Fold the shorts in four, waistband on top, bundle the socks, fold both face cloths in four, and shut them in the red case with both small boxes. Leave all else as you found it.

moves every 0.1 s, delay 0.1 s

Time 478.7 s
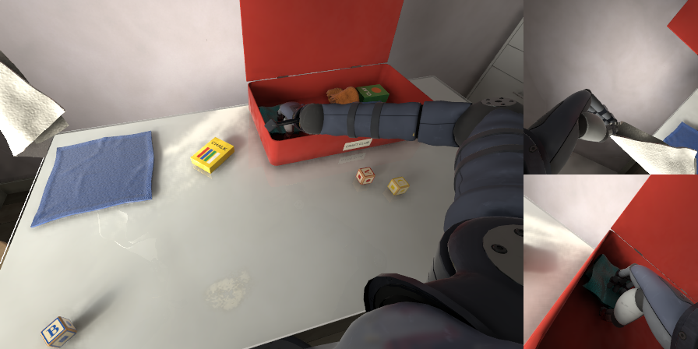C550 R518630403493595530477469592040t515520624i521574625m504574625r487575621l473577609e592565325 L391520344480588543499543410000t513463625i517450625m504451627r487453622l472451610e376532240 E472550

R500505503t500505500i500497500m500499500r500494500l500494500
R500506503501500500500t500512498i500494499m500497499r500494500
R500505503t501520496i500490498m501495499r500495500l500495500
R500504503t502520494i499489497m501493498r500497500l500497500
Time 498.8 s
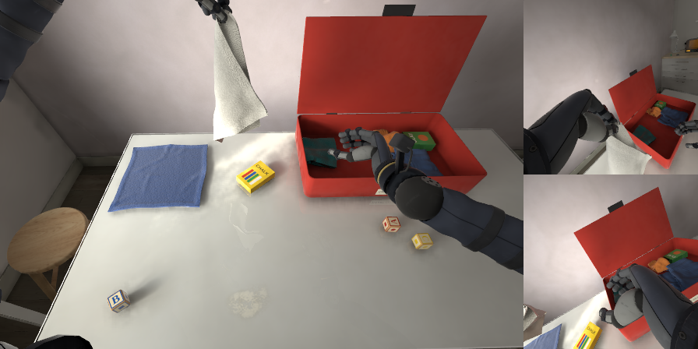C550 R544602355429540557559492580041t515519624i521575625m504575625r487575622l473577609e624586255 L483538373556583505460532414000t513463625i517450625m504451627r487453622l472451610e396551305 E508550

R469502494506500513500e475540496 L500510496494501493500
R472502494505500512500e471543492 L500509495494502494500
R476502495504501511500e470540489 L500507495495501494500
R480502496504501509500e471535489 L500506496496501495500
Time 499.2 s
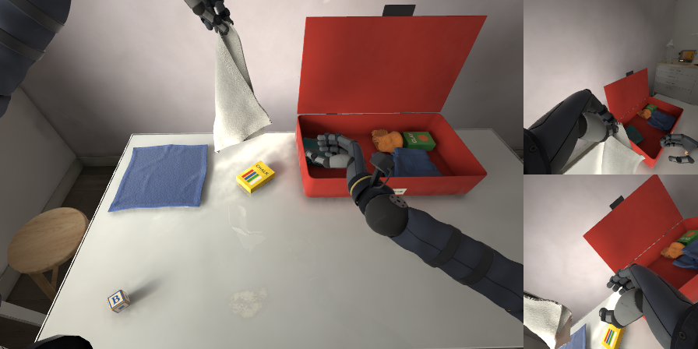C550 R531602352422521559560496580041t515519624i521575625m504575625r487575622l473577609e614602254 L483542371564577497462528412000t513463625i517450625m504451627r487453622l472451610e394555304 E508550

R483502497503500508500e474530488 L500505497497501496500
R488501498502500506500e479522490 L500504499497500497500
R492500498502500504500e484515492 L500503499
R496500499e491508495
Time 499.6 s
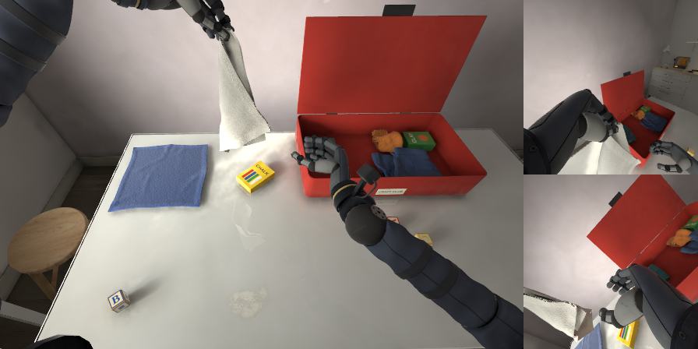C550 R524602351421510560561500579041t515519624i521575625m504575625r487575622l473577609e603614249 L483544370569572493463526411000t513463625i517450625m504451627r487453622l472451610e392558302 E508550

hold
hold
hold
hold
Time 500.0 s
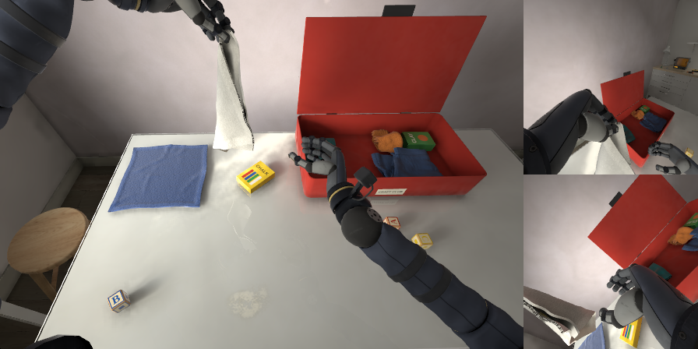C550 R522602351421508561561500579041t515519624i521575625m504575625r487575622l473577609e601616248 L483545369569572492463526411000t513463625i517450625m504451627r487453622l472451610e392558302 E508550

hold
hold
hold
hold
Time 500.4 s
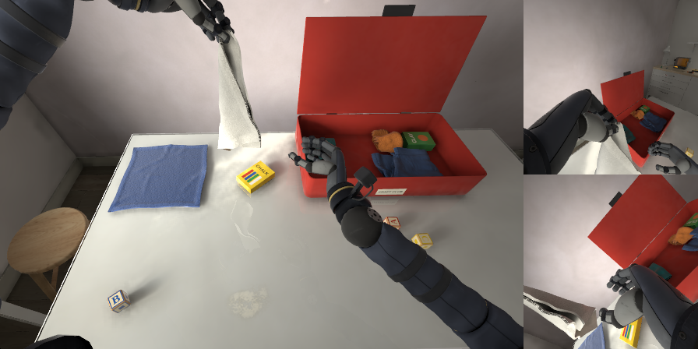C550 R522602351421508561561500579041t515519624i521575625m504575625r487575622l473577609e601616248 L483545369569572492463526411000t513463625i517450625m504451627r487453622l472451610e392558302 E508550

hold
hold
hold
hold
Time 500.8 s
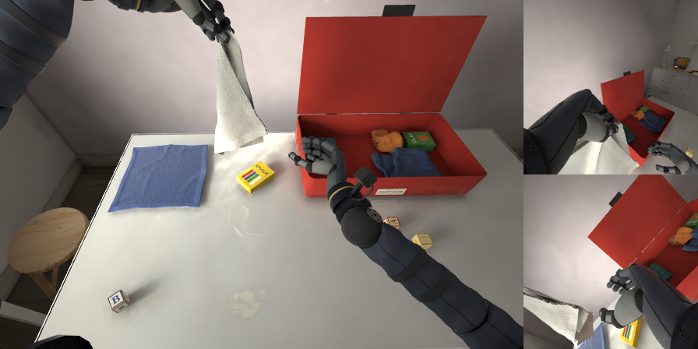C550 R522602351421508561561500579041t515519624i521575625m504575625r487575622l473577609e601616248 L483545369569572492463526411000t513463625i517450625m504451627r487453622l472451610e392558302 E508550

hold
hold
hold
hold
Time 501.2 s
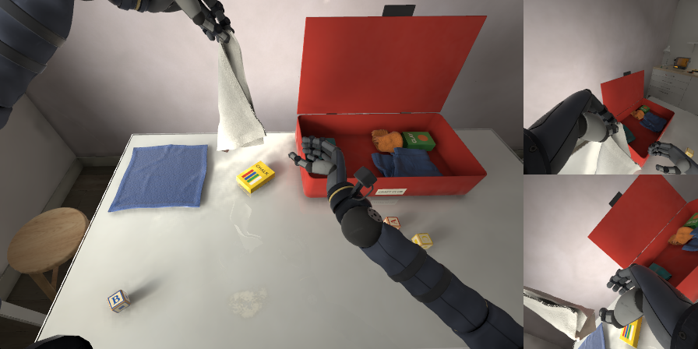C550 R522602351421508561561500579041t515519624i521575625m504575625r487575622l473577609e601616248 L483545369569572492463526411000t513463625i517450625m504451627r487453622l472451610e392558302 E508550

hold
hold
hold
hold
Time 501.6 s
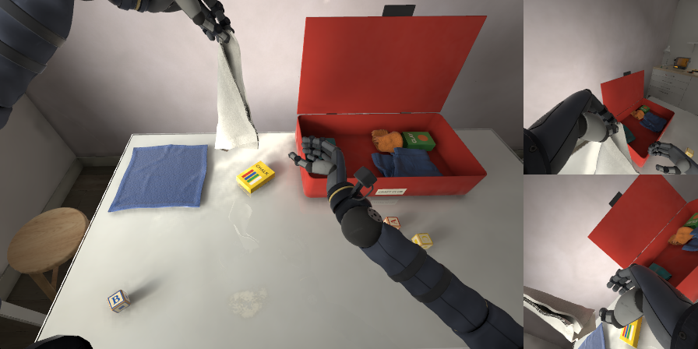C550 R522602351421508561561500579041t515519624i521575625m504575625r487575622l473577609e601616248 L483545369569572492463526411000t513463625i517450625m504451627r487453622l472451610e392558302 E508550

hold
hold
hold
hold
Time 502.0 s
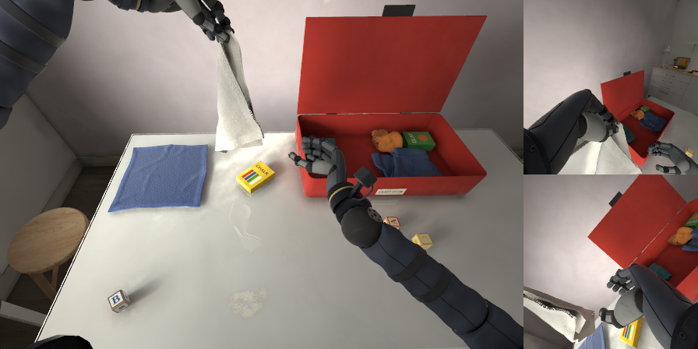C550 R522602351421508561561500579041t515519624i521575625m504575625r487575622l473577609e601616248 L483545369569572492463526411000t513463625i517450625m504451627r487453622l472451610e392558302 E508550

hold
hold
hold
hold
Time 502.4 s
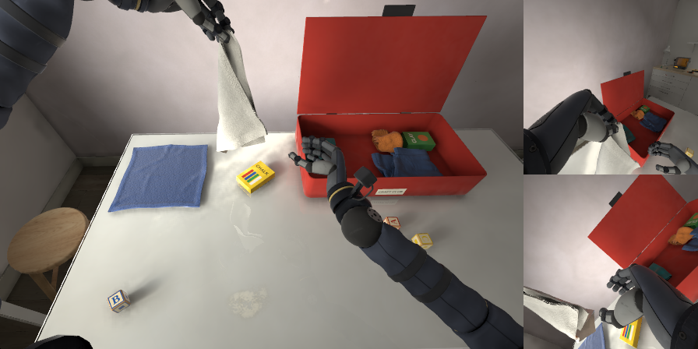C550 R522602351421508561561500579041t515519624i521575625m504575625r487575622l473577609e601616248 L483545369569572492463526411000t513463625i517450625m504451627r487453622l472451610e392558302 E508550

hold
hold
hold
hold
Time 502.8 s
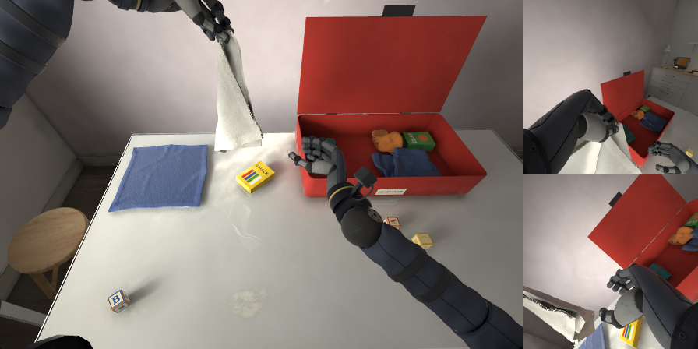C550 R522602351421508561561500579041t515519624i521575625m504575625r487575622l473577609e601616248 L483545369569572492463526411000t513463625i517450625m504451627r487453622l472451610e392558302 E508550

hold
hold
hold
hold
